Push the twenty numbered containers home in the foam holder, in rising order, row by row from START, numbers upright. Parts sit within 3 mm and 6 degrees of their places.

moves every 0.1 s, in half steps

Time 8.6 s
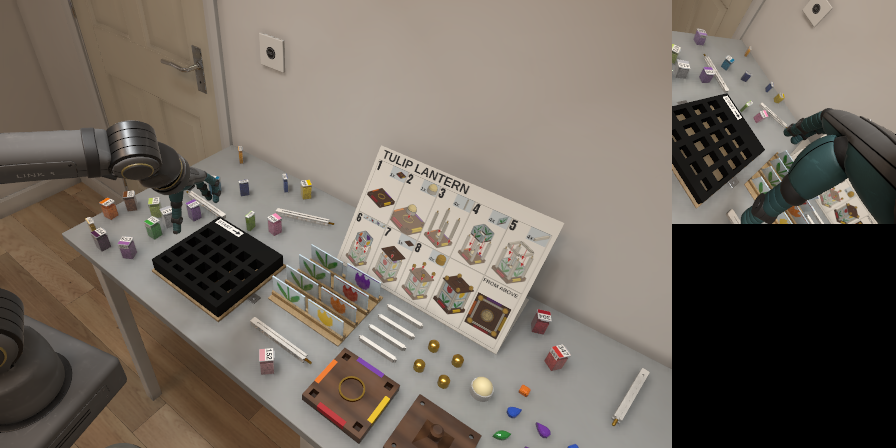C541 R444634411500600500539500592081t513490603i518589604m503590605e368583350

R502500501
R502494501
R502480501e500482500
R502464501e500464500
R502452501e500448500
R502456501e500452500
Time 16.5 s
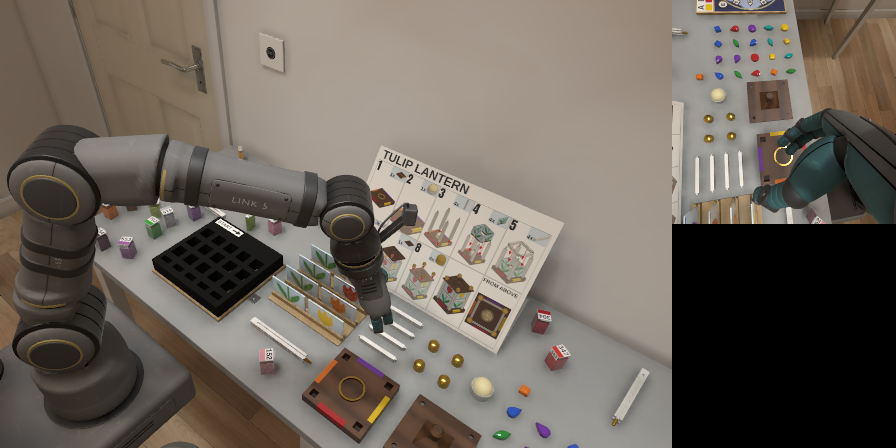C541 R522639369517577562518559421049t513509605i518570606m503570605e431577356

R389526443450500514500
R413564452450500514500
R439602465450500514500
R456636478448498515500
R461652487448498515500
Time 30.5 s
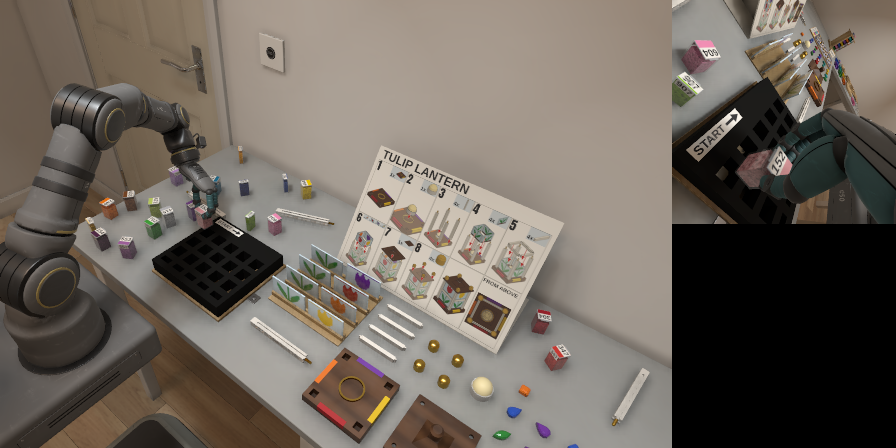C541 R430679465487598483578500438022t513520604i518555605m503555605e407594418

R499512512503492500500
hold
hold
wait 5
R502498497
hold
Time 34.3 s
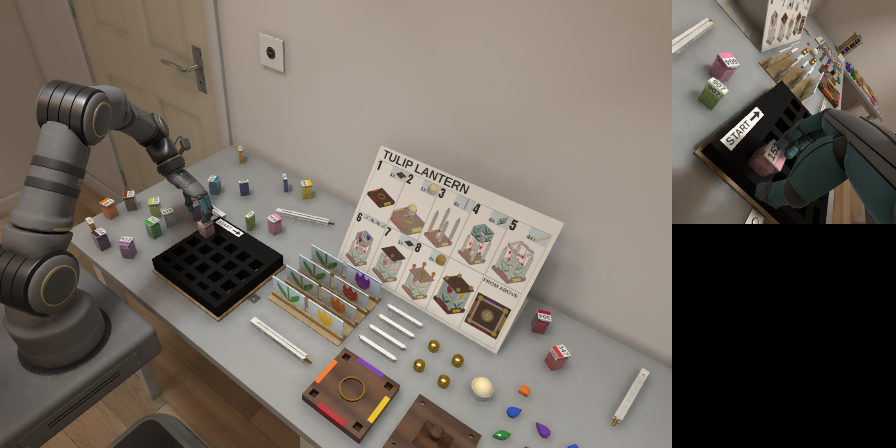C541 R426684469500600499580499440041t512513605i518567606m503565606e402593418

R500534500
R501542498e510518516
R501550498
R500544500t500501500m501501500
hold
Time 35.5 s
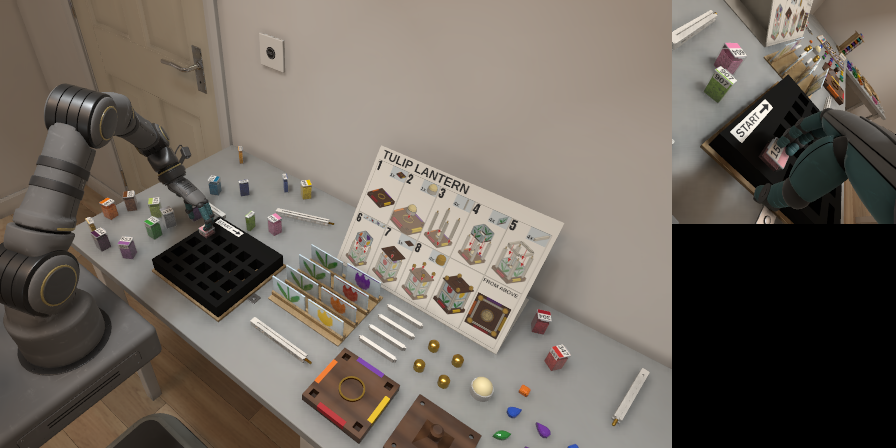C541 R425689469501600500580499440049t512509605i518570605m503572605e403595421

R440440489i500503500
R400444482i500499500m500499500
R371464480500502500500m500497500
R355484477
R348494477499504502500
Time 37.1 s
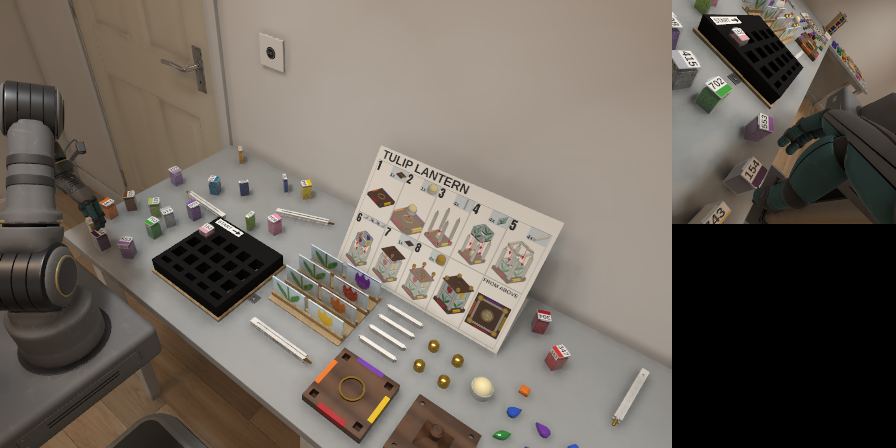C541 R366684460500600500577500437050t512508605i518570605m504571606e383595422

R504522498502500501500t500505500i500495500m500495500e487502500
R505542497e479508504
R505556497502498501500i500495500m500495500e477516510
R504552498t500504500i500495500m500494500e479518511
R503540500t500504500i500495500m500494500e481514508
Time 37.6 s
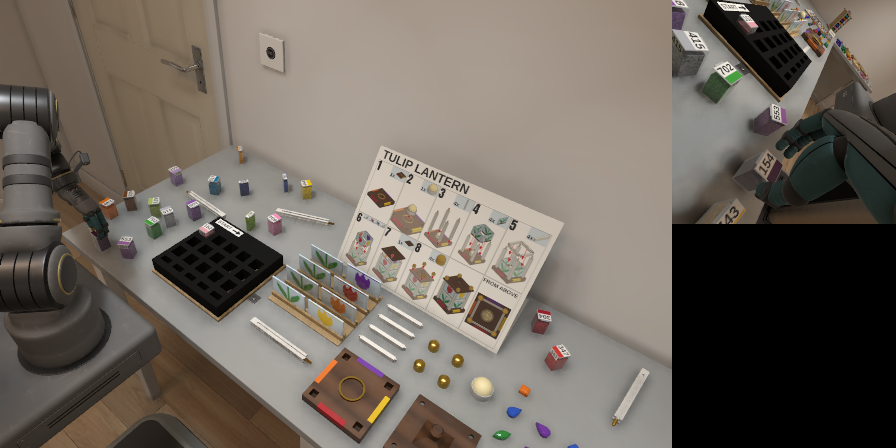C541 R366692460500600500578500437038t512513605i518564605m504564606e380597423

R503526500t500504500i500495500m500494500e483510505
Rt500504500i500495500m500494500e489504501
Rt500504500i500495500m500494500
Rt500505500i500495500m500494500
Rt500505500i500495500m500494500
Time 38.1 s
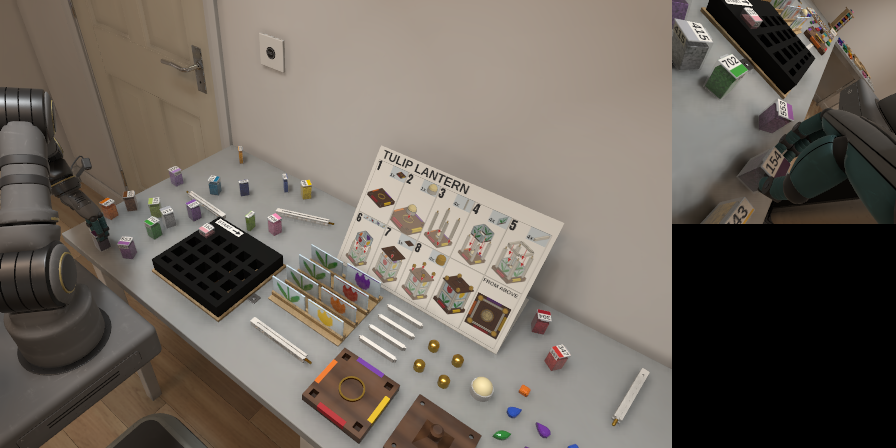C541 R366695460500600500578500437025t513518605i518557605m504556606e377598424

Rt500500499i500497500m500499499
Rt501509498i500495499m500497498
R501492498t501518495i499491497m500494497
R503474500t502525492i499487495m500492497
R506442499500502500500t502523493
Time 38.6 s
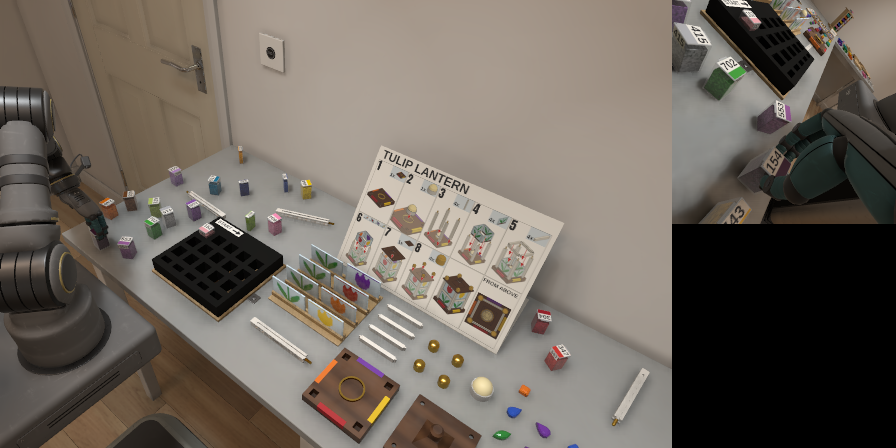C541 R366693460500600501578501437022t513520604i517555605m503555605e377597423

R510404500t502523493i500486495m500491497
R540392498
R585406498500498500500
R632438497
R659466498
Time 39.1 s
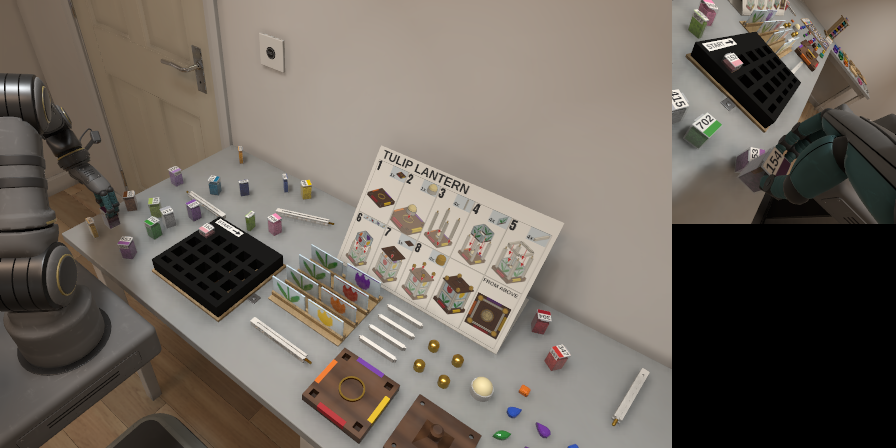C541 R380675460499600501578501438022t513520604i518555605m503555605e383587414

R671486497
R673496497498498499500
R673500497
R673498497
R671502497
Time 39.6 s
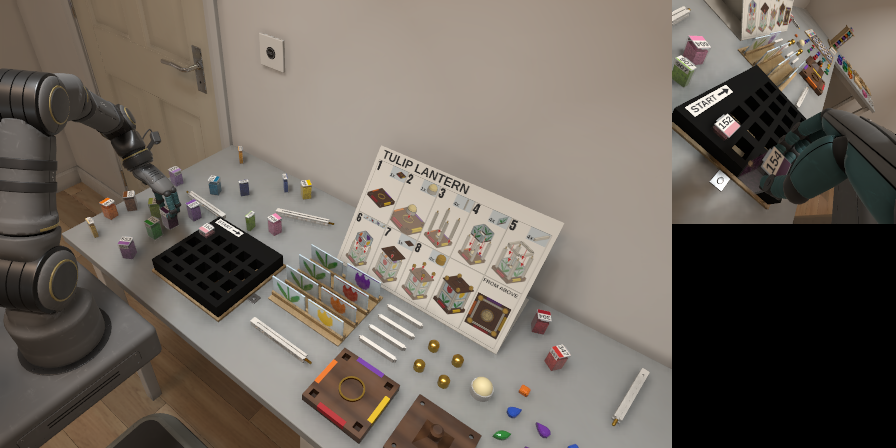C541 R415675459499600500579500438022t513520604i518555605m503555605e393584409

R663506496
R638516497501498498500
R598526498
R557526499
hold
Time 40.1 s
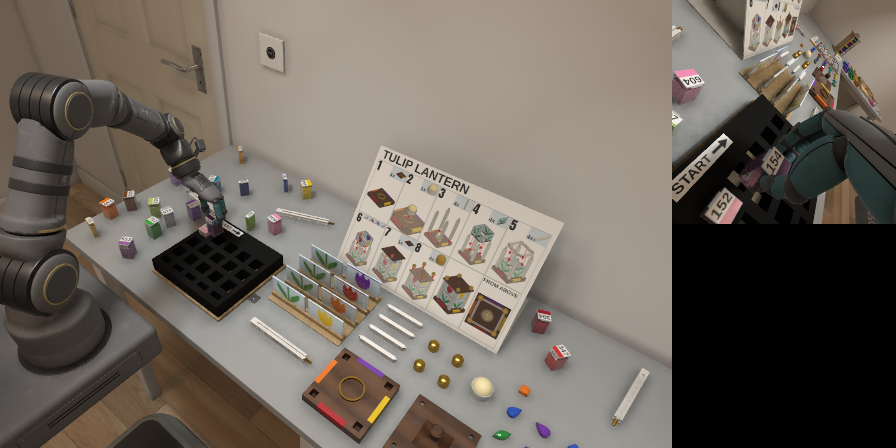C541 R438678459500600500579500439022t513520604i518555605m503555605e400586411

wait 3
R500500500
hold
R500500500
R499500502
hold
hold
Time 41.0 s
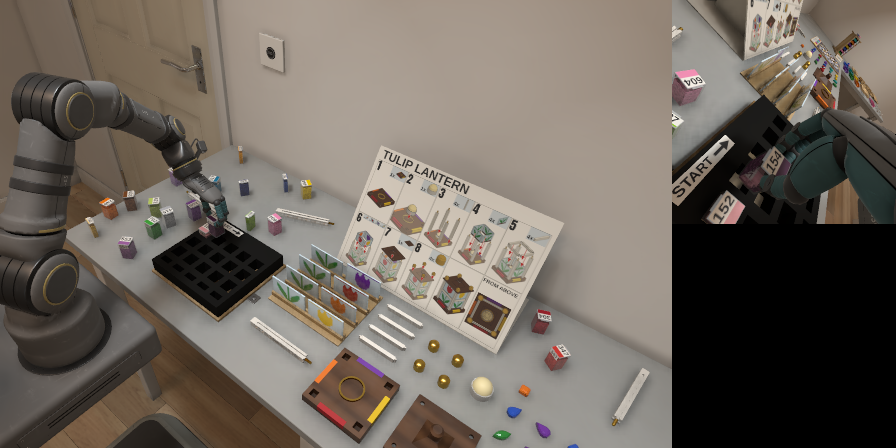C541 R438679459500600500579500439022t513520604i518555605m503555605e400586411

hold
hold
R502512497500494500500
R504524495498490499500
R504530495
R502526497
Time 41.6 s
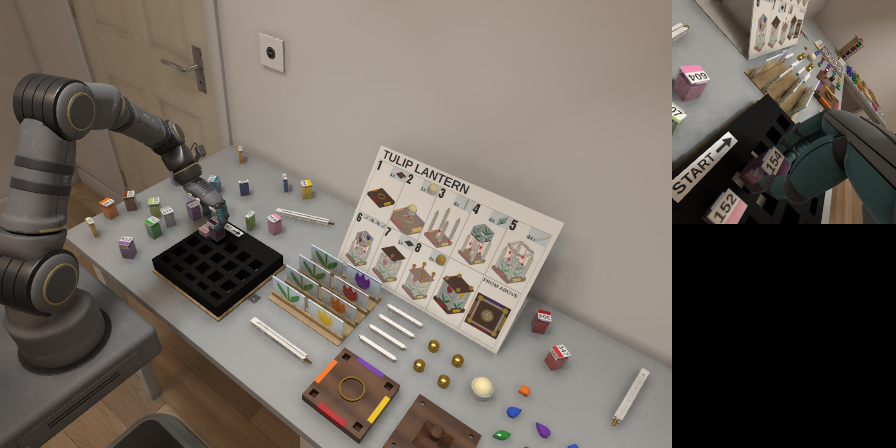C541 R438682459501600500581499442022t513520604i518555605m503555605e400587412

R503520500
R501520498
R501528498
R501534498e512514514
R500530500
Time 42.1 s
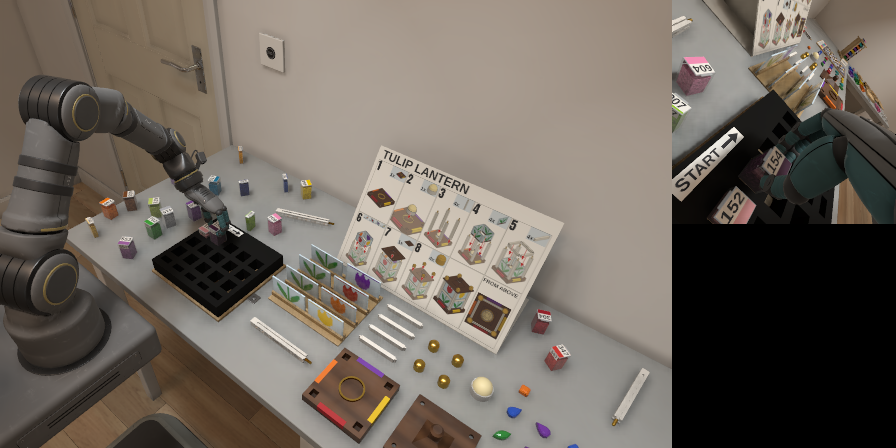C541 R438686459501600500582499442022t513520604i518555605m503554605e401588414

hold
hold
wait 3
R500504500t500512497i499493498m501496498
R500500500t500501500i500499500m500499500
R500494500500500503500t500499500i500501500m500501500
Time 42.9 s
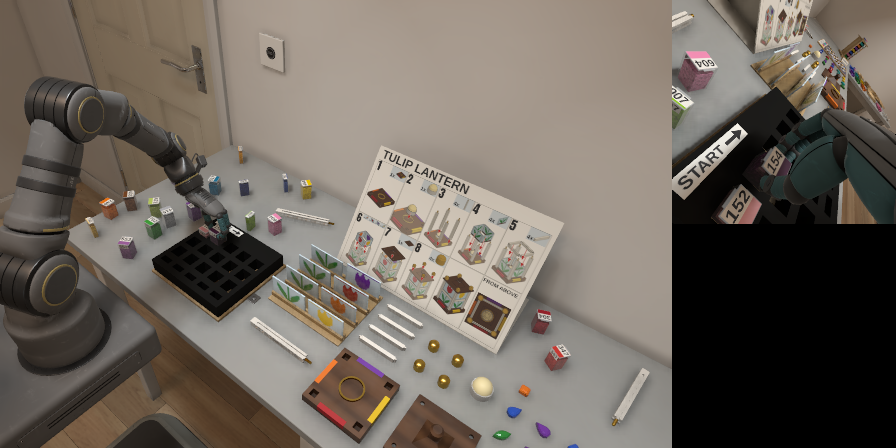C541 R438688459501600500582499442023t513519604i518555605m503555605e402589415

R500488500502500504500t500498500i500501500m500501500
R498474503503500505500t500498500i500502500m500502500
R494464508507500508500t500497500i500502500m500502500
R481468518507500511500t500493500i500508500m500510500
R472482526507500511500t500495500i500508500m500510499
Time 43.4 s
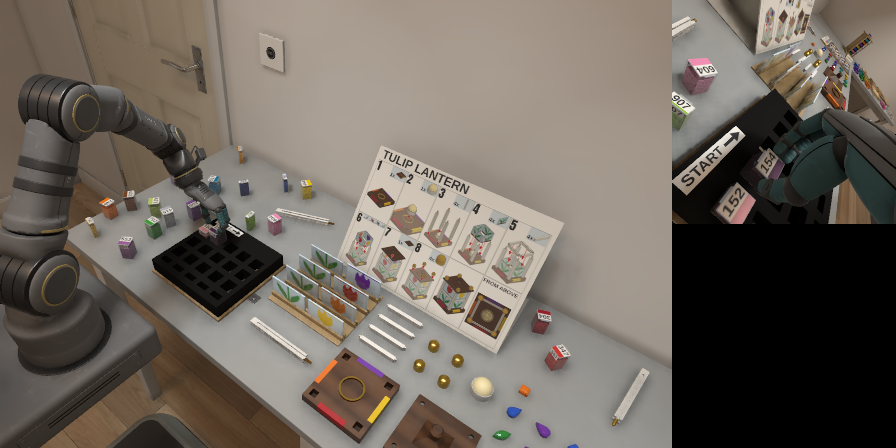C541 R437684460497600503582504442032t512515604i518560605m503560606e401587412

R474504523t500497500i500506500m500506499
R486520514i500502500m500501500
R496530505
R500534500
R500544500t500501500
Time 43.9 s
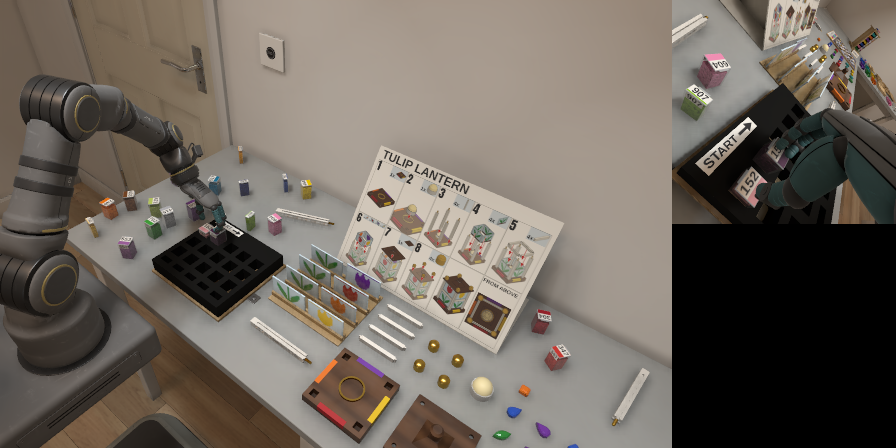C541 R434685463495600504582507443041t512512604i518565605m503566605e401588414

R500550500
R498542499
hold
Rm501501501
hold
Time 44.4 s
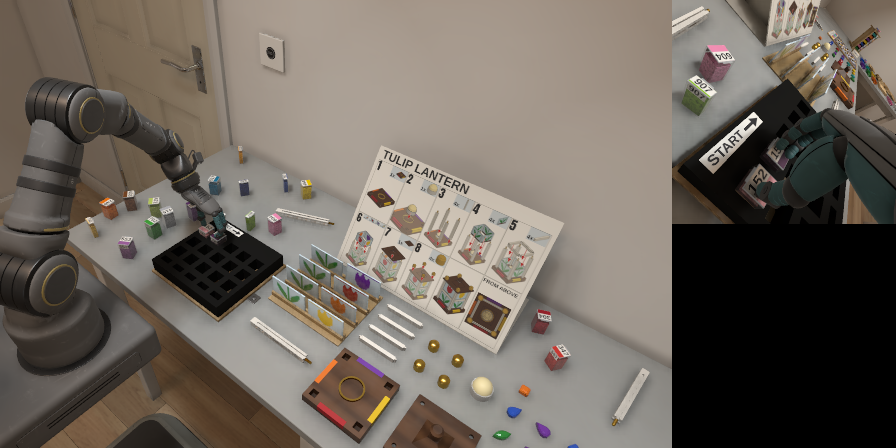C541 R434689463496600504582506442039t512513604i518565605m503565604e401590416

Ri499502501
Ri499502501m501502502
R499514502t500495500i499507501m501507502
R499508502i499508501m501508502
R498492503501496506500i499509500m500509501
R498472506501488506500i499509500m500508501
R491458518500472503500m500507501
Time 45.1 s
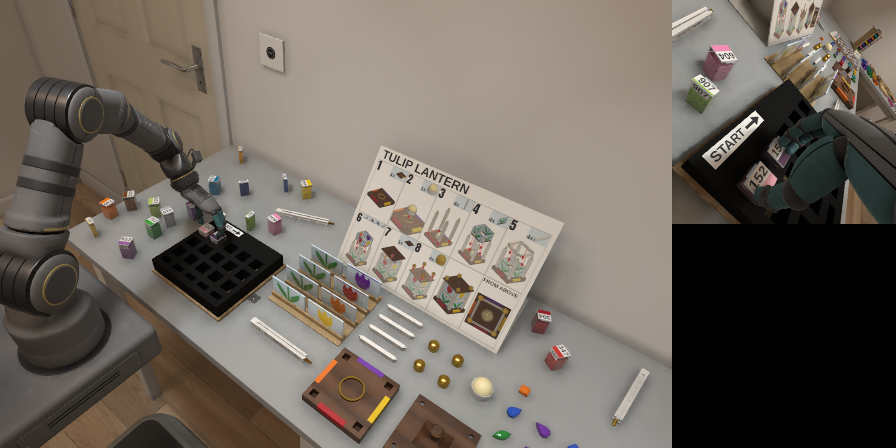C541 R433688463494600504583507444052t512509604i517573605m504573606e401589415

R480452535500450500500i500499500m499500500
R468462551500432497500i501496500m500497499
R460476560498418496500m500496499
R457486568499414494500
R457494568499412494500i500499500
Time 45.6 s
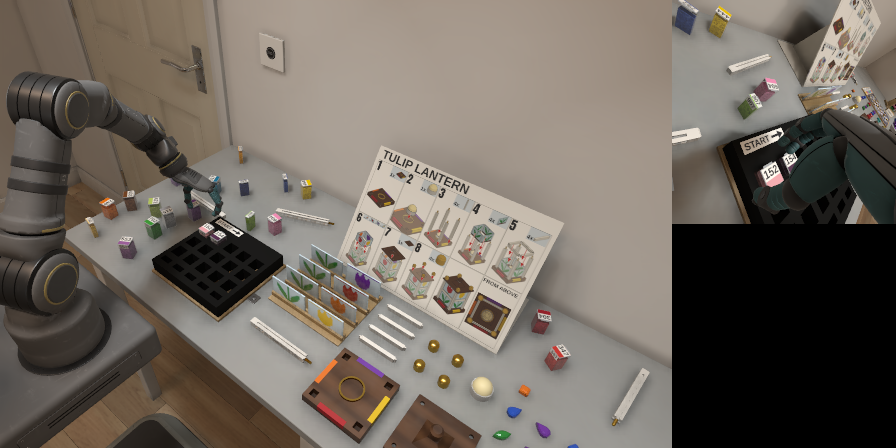C541 R427681473495600500599505486051t512508604i518571605m504571605e398586411

R456498569501412496500
R455500567501412496500
R456504565502412497500
R459508562502412497500
R466512552502420497500
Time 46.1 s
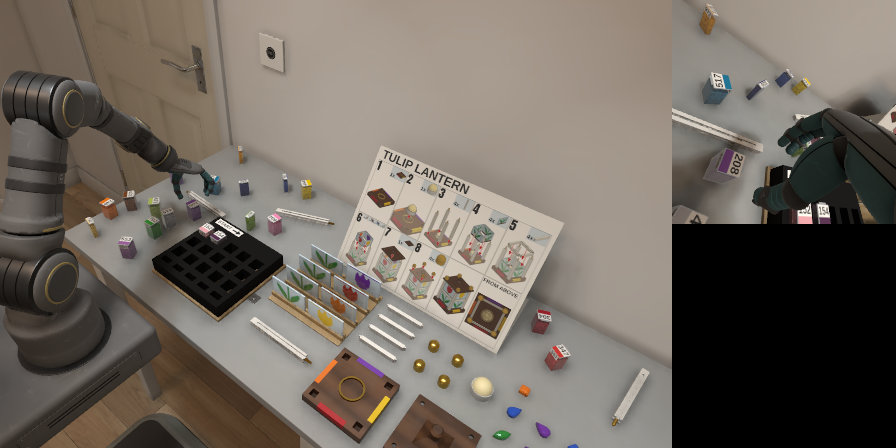C541 R418682487498600499588502547050t512508604i518571605m504571605e397586411

R477516535502436497500
R488514519503458500500
R495510506503478500500
hold
hold
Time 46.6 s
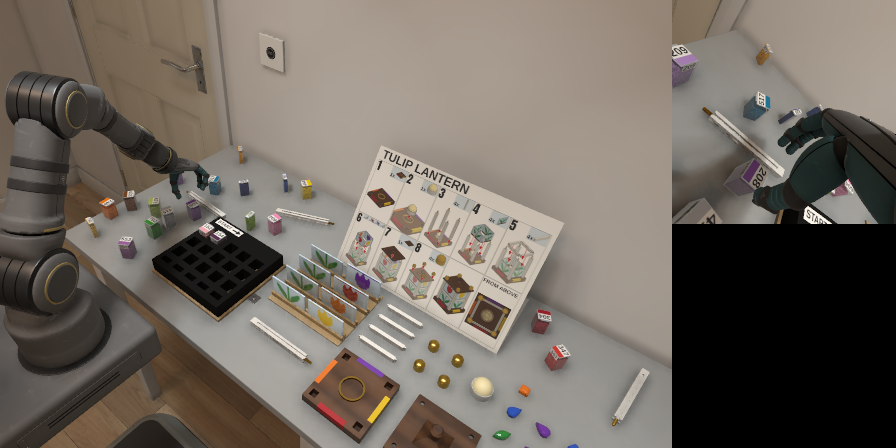C541 R415684492500600500570500572050t512508604i518571605m504571605e397586411

R503500500
hold
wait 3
R504498498
hold
hold
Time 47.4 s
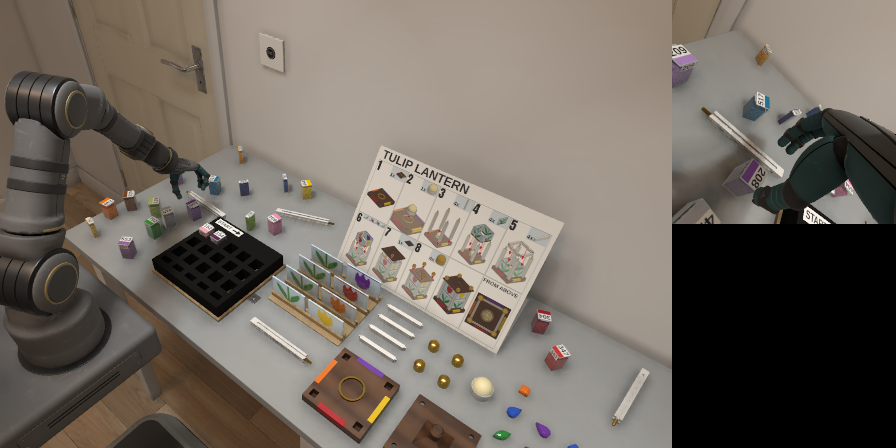C541 R415684492500600500570500572050t512508604i518571605m504571605e397586411

hold
hold
R501522498t500505500i500495500m500495500
R502544497e507518523
R502558497t500505500i500495500m500495500e505524529
R503554500t500504500i500495500m500495500e503524528
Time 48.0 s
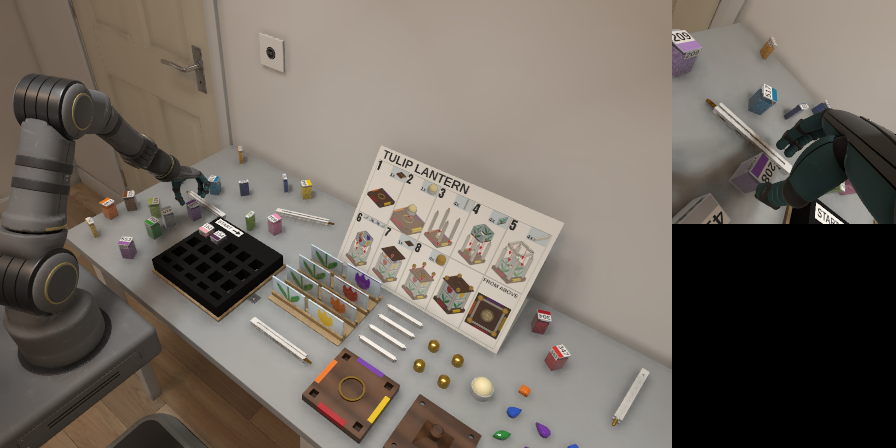C541 R415691491500600500570500572041t512513604i518566605m504566605e398588414

R503540500t500504500i500495500m500495500e498518522
R503526500t500504500i500495500m500495500
Rt500504500i500495500m500495500
Rt500504500i500495500m500495500
Rt500504500i500495500m500495500
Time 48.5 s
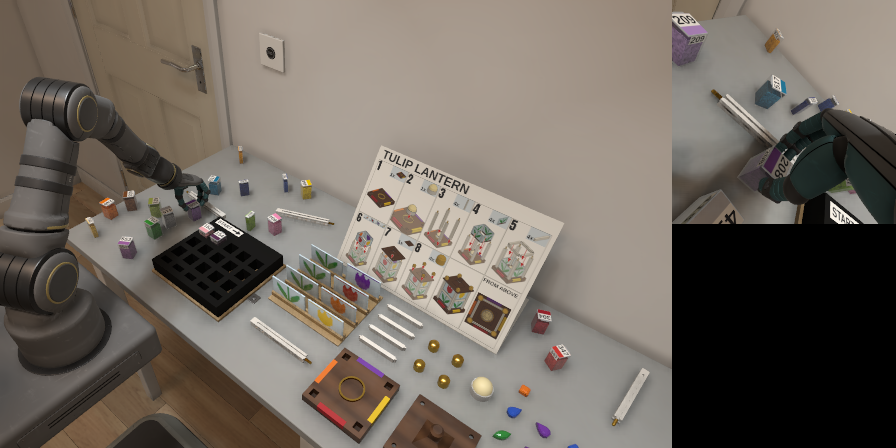C541 R415695492500600500570500572027t513518604i518558605m504558605e398591417

R501500498t500504500i500495500m500495500
Rt500499500i500494500m500495500
Rt500505499i500497499m500499499
Rt501514496i500492497m500497498
Rt502524493i499489495m500495497
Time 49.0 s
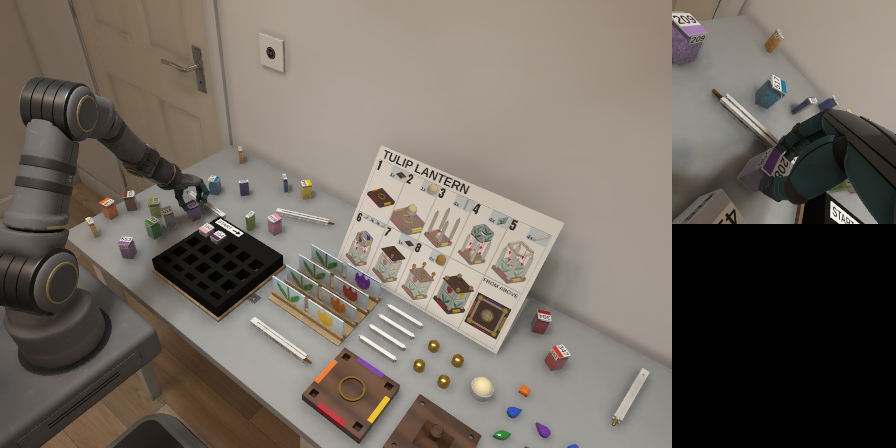C541 R415695491500600500570500572023t512519604i518555605m504556605e398591417

R502498501t502524493i499487496m500494498
R502488501i499486495m500493497
R500474500499500502500
R501446498499494502500i500485495
R502424497499482502500m500493498
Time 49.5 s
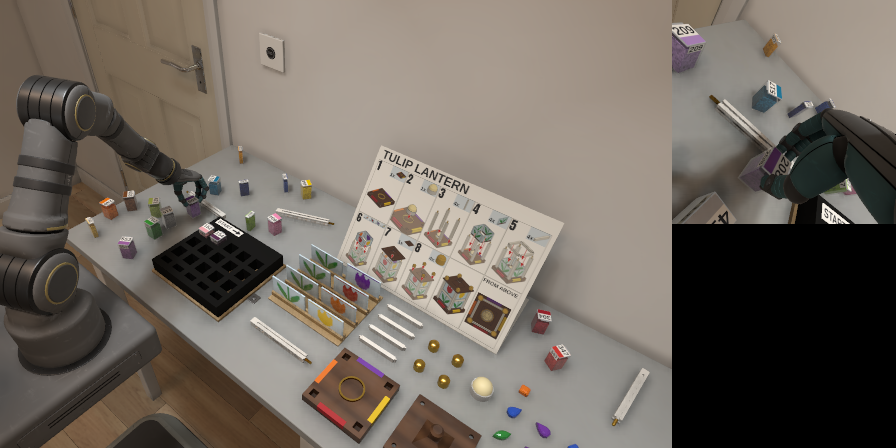C541 R415690492500600499569501573022t512521604i517555605m504556605e398589415

R511410486500460500500
R521412473500440500500
R534434460500434500500
R542456454500436500500
R544476451500440500500
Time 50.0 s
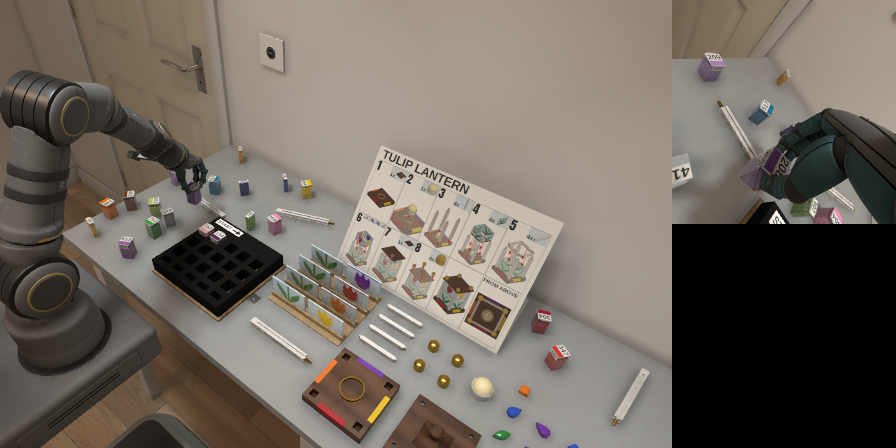C541 R420676485500600499536501593022t512521604i518555605m503556605e404581400

R548488449500440500500
R549494447500440500500e612522423
R553494445502436501500e622538413
R556494435502430501500e636564396
R563492423502420501500e641594379
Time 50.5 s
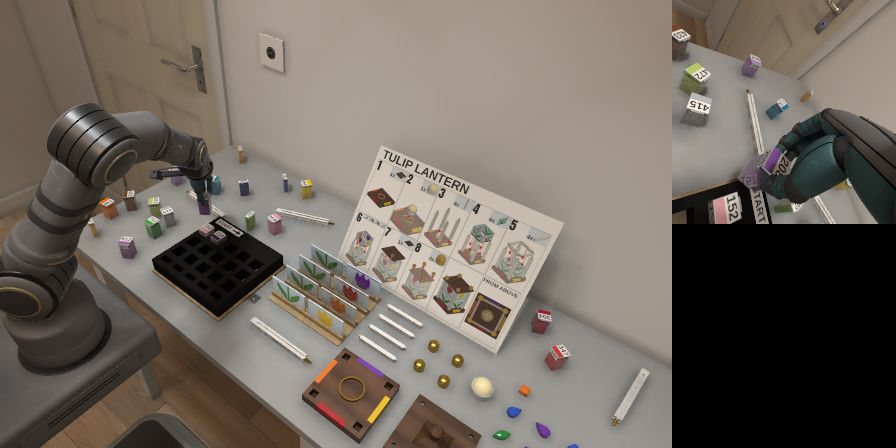C541 R430675473500600498492502600022t512521604i518555605m503556605e425586384

R571492413502414501500e631616376
R575494411502410501500e606624395
R572504415502408501500
R565516421500410500500
R550526440500424500500
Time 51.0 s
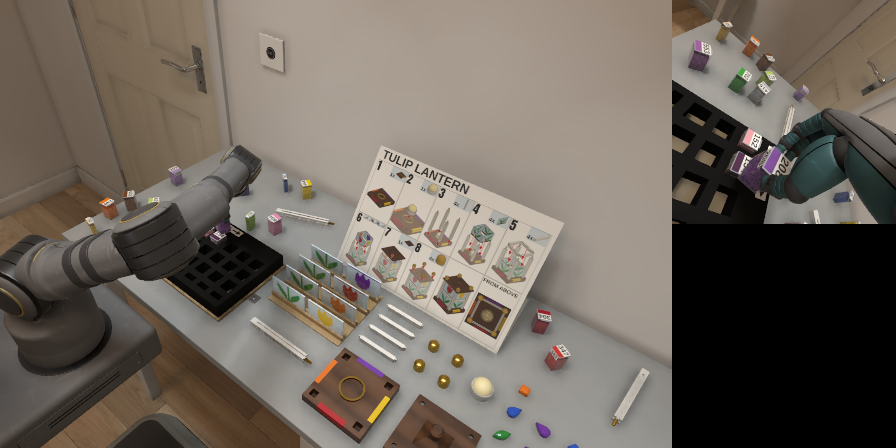C541 R444675457500600500435500576022t512521604i518555605m503556605e446608364

R531530461498442499500
R515526481497464500500
hold
hold
hold
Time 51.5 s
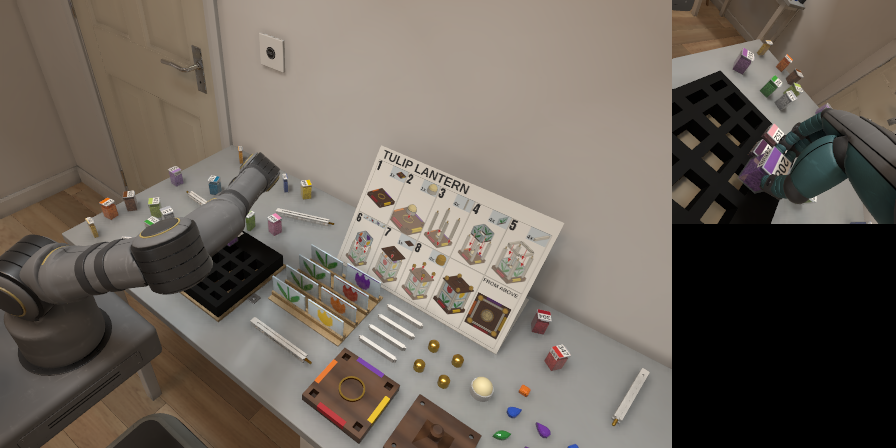C541 R446679453500600500421500561022t512521604i518555605m503556605e450616365

hold
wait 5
R499512502503500500500
R499524502
R499528502
R500526500
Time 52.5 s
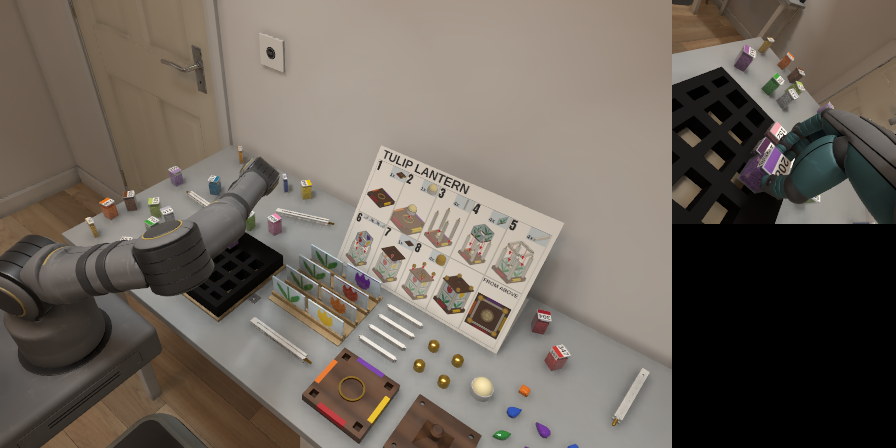C541 R446682453500600501421500561022t512521604i518555605m503556605e451617365

R500520500
R500520500
R500528500
R500534500
R500530500
